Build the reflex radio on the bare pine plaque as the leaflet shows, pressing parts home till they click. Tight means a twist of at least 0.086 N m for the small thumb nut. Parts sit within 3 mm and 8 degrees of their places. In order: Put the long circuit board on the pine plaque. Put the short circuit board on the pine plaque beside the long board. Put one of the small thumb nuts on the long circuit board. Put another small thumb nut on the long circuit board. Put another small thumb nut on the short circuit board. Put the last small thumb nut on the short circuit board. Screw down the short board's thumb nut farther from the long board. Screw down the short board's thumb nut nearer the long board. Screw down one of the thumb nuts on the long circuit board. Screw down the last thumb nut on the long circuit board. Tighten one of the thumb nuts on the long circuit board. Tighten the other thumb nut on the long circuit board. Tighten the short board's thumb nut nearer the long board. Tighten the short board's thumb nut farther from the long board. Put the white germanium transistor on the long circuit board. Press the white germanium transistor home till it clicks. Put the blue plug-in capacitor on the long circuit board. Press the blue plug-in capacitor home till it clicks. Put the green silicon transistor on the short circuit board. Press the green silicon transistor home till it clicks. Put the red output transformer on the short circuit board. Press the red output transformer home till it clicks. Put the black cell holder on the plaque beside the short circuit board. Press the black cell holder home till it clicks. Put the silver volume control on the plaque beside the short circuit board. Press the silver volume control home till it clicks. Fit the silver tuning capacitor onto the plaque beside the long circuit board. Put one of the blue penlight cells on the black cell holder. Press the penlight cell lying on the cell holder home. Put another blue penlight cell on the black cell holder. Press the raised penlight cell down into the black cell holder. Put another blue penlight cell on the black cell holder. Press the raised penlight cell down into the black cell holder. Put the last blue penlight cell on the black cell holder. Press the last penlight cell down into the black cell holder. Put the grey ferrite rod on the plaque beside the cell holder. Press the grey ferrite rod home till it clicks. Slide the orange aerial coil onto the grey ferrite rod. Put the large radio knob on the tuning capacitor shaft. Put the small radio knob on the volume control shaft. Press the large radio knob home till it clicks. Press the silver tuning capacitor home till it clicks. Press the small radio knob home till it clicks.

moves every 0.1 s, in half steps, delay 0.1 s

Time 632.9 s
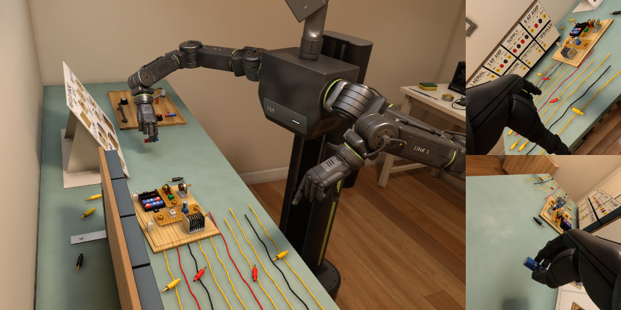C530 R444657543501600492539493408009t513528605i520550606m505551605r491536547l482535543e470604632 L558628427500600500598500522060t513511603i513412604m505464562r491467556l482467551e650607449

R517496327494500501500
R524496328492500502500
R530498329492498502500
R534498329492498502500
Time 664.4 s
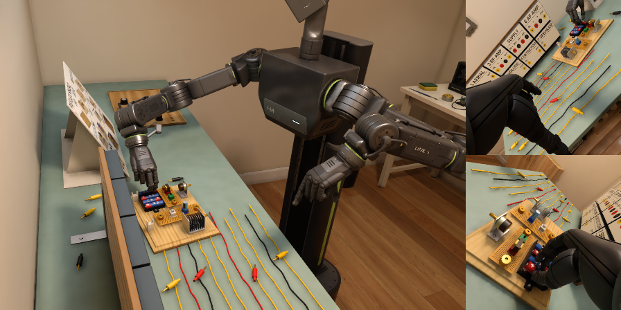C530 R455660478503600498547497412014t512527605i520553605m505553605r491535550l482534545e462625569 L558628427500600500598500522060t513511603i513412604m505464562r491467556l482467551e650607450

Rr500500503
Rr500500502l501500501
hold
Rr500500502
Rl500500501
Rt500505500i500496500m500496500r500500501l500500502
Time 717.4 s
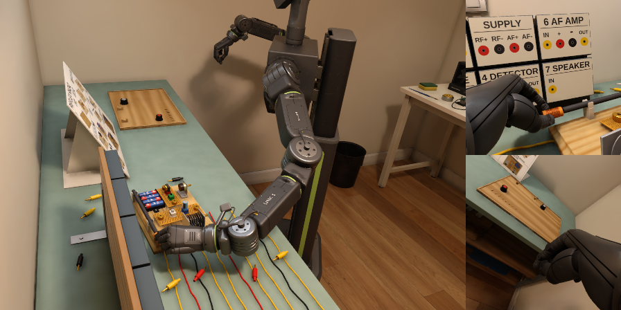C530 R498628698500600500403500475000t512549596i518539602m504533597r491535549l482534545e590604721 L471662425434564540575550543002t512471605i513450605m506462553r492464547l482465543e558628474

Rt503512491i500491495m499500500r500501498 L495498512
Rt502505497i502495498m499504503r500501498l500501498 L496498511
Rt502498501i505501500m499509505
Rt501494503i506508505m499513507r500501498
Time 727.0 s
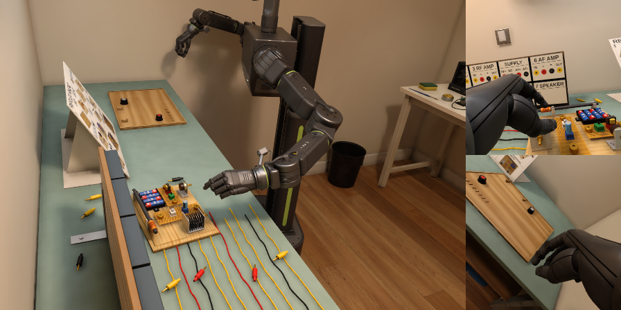C530 R451629719500600499415500448000t510536604i523544604m503547603r492536548l482534544e533604767 L499645459426564520560550562012t513478605i513443606m506463562r492467555l482467550e583623525

Rt509541464i493478487m499477485l500500501
Rt509538463i495479486m497478484r500501498l500501498
Rt508532473i500483490m494480487
Rt506522483i501490495m495483489
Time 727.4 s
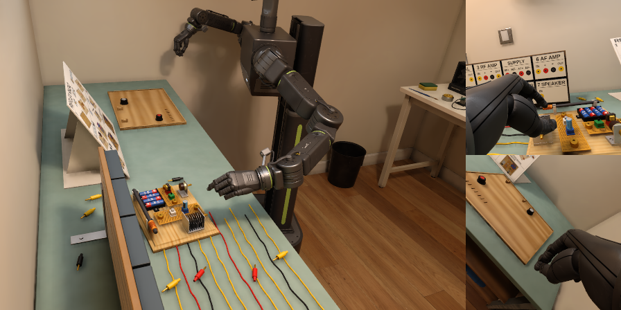C530 R450628718500600500415500447000t510545599i517536601m507547604r492535550l482534545e531604768 L501646458426564520560550563012t513478605i513443606m506463562r492467555l482467550e584623526

Rt505515489i501496498m496486492r500501498l500501498
Rt504508494i504499501m495491496
Rt504501498i506503503m495495498r500501498
Rt502493502i507508505m495500500r499501498l500501499
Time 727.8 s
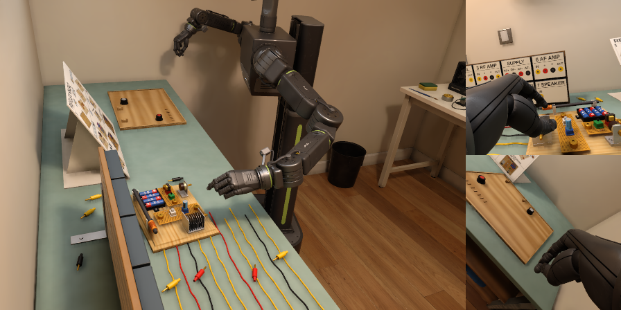C530 R450628719500600500415500447000t509543599i516534600m508547605r492536547l481536542e531604768 L501646458426564520560550563012t513478605i513443606m506463562r492467555l482467550e584623526

Rt501491503i505508504m500501501r499500499l501500500
Rm501501501r500499502l501499502
Rt502511495i498495497m500493496r500498504l501498503
Rt506532479i494483490m499482488
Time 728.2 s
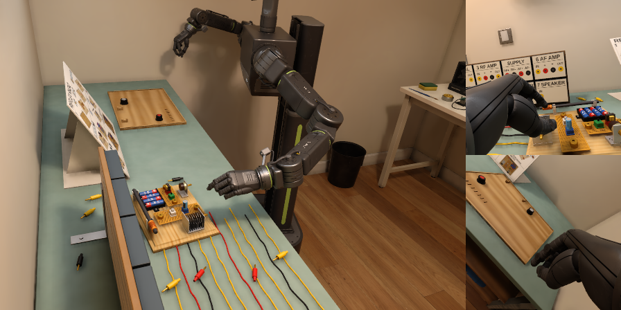C530 R450628719500600500415500447000t511535601i524543606m503548605r491536547l482535543e531604768 L501646458426564520560550563012t513478605i513443606m506463562r492467555l482467550e584623526

Rt510541463i491477484m499475481r500500501
Rt508534469i495482487m498478484r500501499l500500499 Lt500502500i500497500m499500502
Ri498480486m497479485r500501498l500501499 Lt500511501i500487501m499498515
Rt507529471i499485490m497480486l500501499 Lt500522501i503477501m498482535
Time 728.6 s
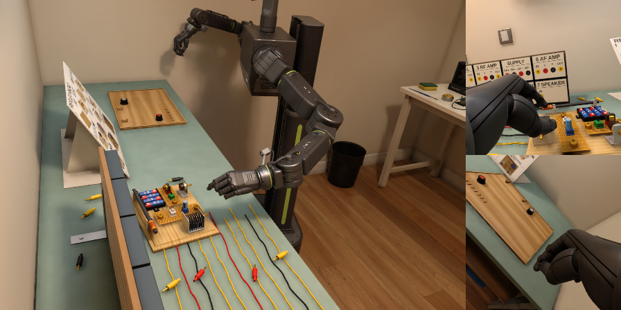C530 R450628719500600500415500447000t513547597i517535601m505543602r491535549l482534544e531604768 L501646458426564520560550563013t513478605i513443606m506464562r492467555l482467550e584623526

Rt506529471i499486489 Lt500528499i505473499m499462540
Rt506528471 Lt500523497i505479497m500454527
Rt506527472i500486489m496481486 Li505489497m502462510
Rt505527473i500487489 Li503496499m502478501
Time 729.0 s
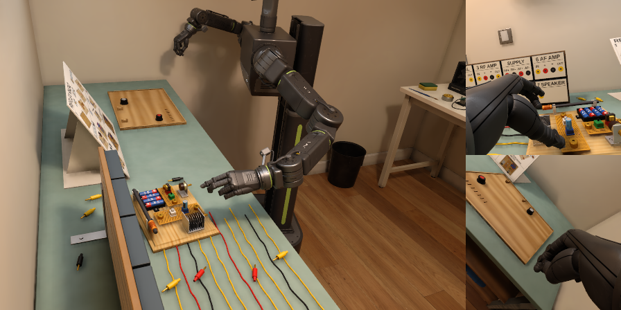C530 R450628719500600500415500447000t513548597i517535600m505543602r491536547l482535543e531604768 L501646458426564520560550563069t512505605i517415605m504432604r492467555l482467550e584623526

Rt505526474m496481487l500500499
Rt504526474i501488490
Rt503522479i502491493m496484490r500501498l500501498
Rt501518485i503493496m496487493
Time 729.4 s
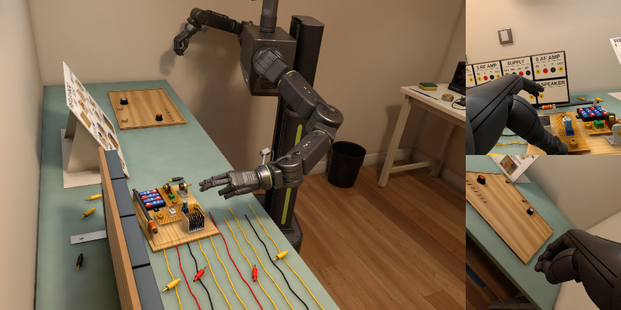C530 R450628719500600500415500447000t513547596i517535598m505543602r491536547l481535542e531604768 L501646458426564520560550563081t512510603i520411604m506410605r492467555l482467550e584623526

Rt499513491i504499501m498490496r500501498 Le499508503
Rt497508495i507502504m496496500r500501498l500501499 Le492526506
Rt495504499i508508507m496503504l500501499 Le486544512
Rt493493503i508509506m495504504r500501498 Le478556515
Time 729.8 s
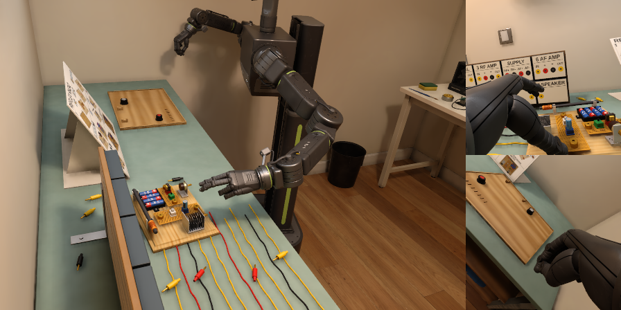C530 R450628719500600500415500447000t513547596i519536600m504542603r492537545l481537541e531604768 L501646458426564520560550563081t512510603i520411604m506410605r492467555l482467550e583626527

Rt495486506i506508504m500507504r500501500l500499500 L499500503t500493502i500502501m500502500e475560517
Ri503504502r500499502l501498502 L490500521496504500500t500487502i500508501m500508500e484552521
Ri500501501m501504502r500499504l501498504 L478502546489508501500t500483501i500512501m500512500e498544528
Rt500503499i497496498m500497498r500498504l501498504 L458502583479514502500i500512500m500512500
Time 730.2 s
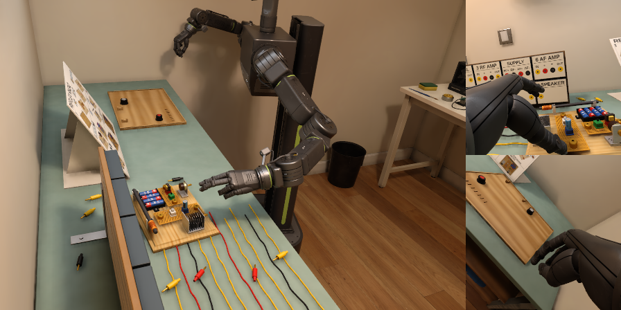C530 R450628719500600500415500447000t509538600i525545605m502547607r492537545l481536541e531604768 L500646459426564520560550562079t512505604i520414605m506413605r492467555l482467550e580633529

Rt505526485i493485492m500484490r500499504l501499503 L441502616470520502500t500490500i500510500m500512500
Rt510541468i492478487m499476482r500500501 L429504642463526502500t500495500i500510500m500511500
Rt509537468i496479487m497477482r500501499l500501499 L423504656462530503500t500496500i500505500m500505500
Rt508529477i501487492m493481487 L421504661460532504500i500504500m500505500
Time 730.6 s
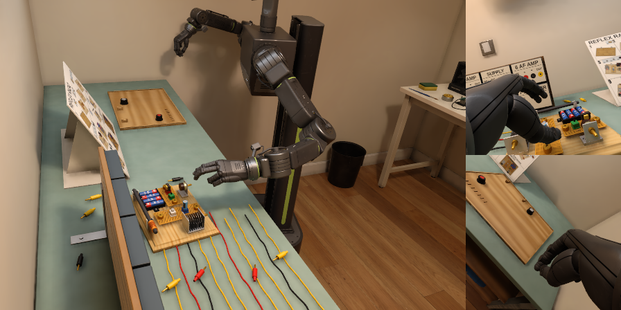C530 R450628719500600500415500447000t508544598i516533600m508546606r492535550l482534545e531604768 L491647477427567517566560546048t512490605i520430606m506429605r492467555l482467550e584640537

Rt506521484i501497498m494482489r499501498 L419504662460532504500t500495500i499500500m500501500e507528532
Rt504510493i502504502m495483491r499501498l500501498 L418504663460532504500t500499500i500501500m500502500e502522521
Rt502502500i504506504m494488495 L418504663461532502500t500501500e495514509
Rt501495504i505509504m494492497r500501498 L418504665461532502500t500502500e489502492
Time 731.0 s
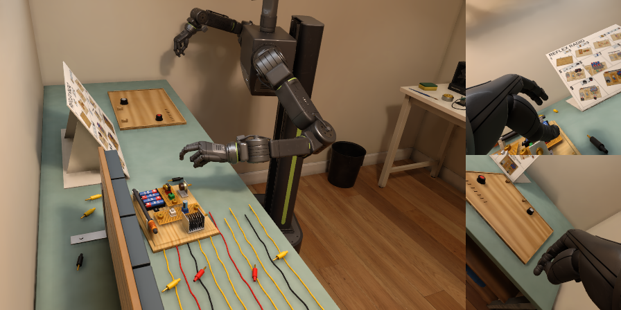C530 R450628719500600500415500447000t509549595i516530598m509549607r491536548l482535543e531604768 L480647499429569514570567524043t512487605i520432606m506431605r492467555l482467550e585643541

Rt499487506i506511505m495496499r500501498l500501499 L418504665461534502500
Rt501487506m500497499r500500499l500499500 L418506665461534502500
Ri501505503r500499502l501499502 L420506664462534501500
Rt501502500i498499500m500496498r500498503l501498503 L420506664462534499500e434476439
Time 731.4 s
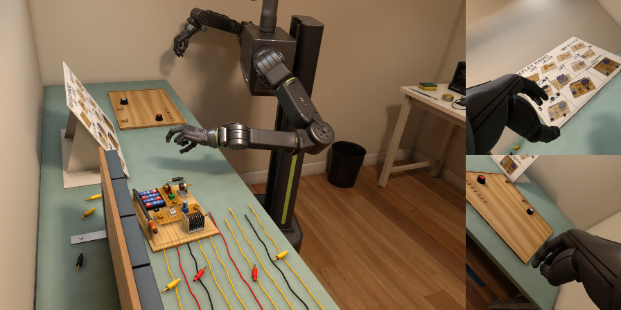C530 R450628719500600500415500447000t508540600i522541603m504547607r491537546l481536542e531604768 L466648524431572510572570497044t512489605i520432606m506432605r492467555l482467550e583642538

Rt504526485i495487494m499485491r500498504l501499503 L422506663462536499500e409536478
Rt509540467i493478487m498477482r500499502 L422504663462534499500e385594525
Rt509537466i496478486m496477482r500501499l500500499 L419504662462534499500e366618555
Rt509530476i500486491m494480486r500501498 L418502663463534498500e353606563
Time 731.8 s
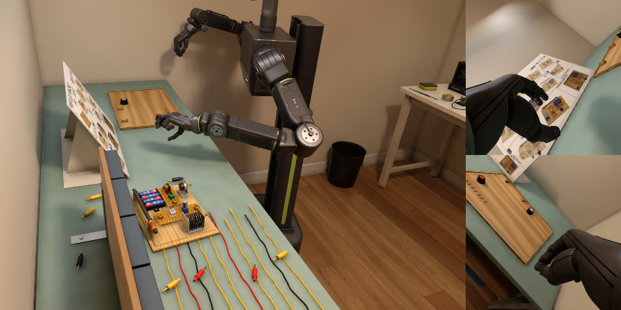C530 R450628719500600500415500447000t507544599i516532599m508546606r491535550l482534545e531604768 L452650552433574507569565466044t512489605i520432606m506432605r492467555l482467550e566650535

Rt507521484i500498499m495482489 L416502664463536498500e344578554
Rt505509494i502505503m496483491r500501498l500501498 L416502664462536496500e339562563
Rt503501500i503507504m496487494 L418504665462536496500e339548570
Rt501494504i504509504m495491497r500501498 L418504665462536496500e338530573
